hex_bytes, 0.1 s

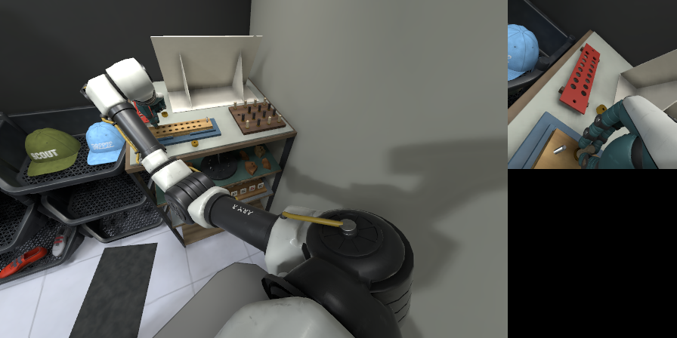R -318 384 518, 1 100 6, -39 -5 92, 3, tips 15 36 124, 24 53 125, 7 55 125, -10 42 58, -21 41 52. Base. Head -46 45. Camera 456, 7 76 64, 100 -9 0

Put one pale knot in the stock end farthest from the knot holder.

800800800800800800FFF7F97D380D80681A80780081A807800800800800800800800800800800800
